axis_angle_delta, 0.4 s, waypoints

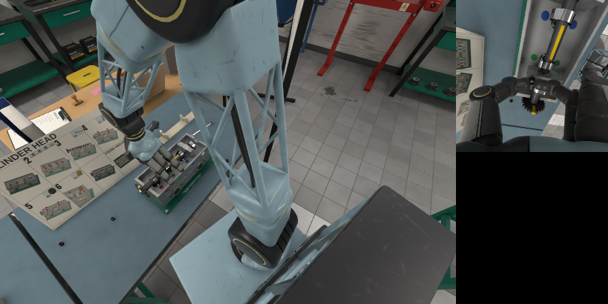R 503 135 153, 0 0 -100, -88 -48 0, 5, tips 0 -15 158, 30 105 172, 0 13 161, -30 99 175. Base. Camera -1 158 780, 48 -37 -79, -61 -79 0

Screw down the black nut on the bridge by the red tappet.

position: -0.1 0.1 0.0; rotation: 0.00 0.00 1.00 35.1; gripper: 1.0; thumb: 0.0 -0.3 0.0; index: 0.0 -0.5 0.3; middle: 0.0 0.2 0.0; ring: 0.0 0.0 0.0
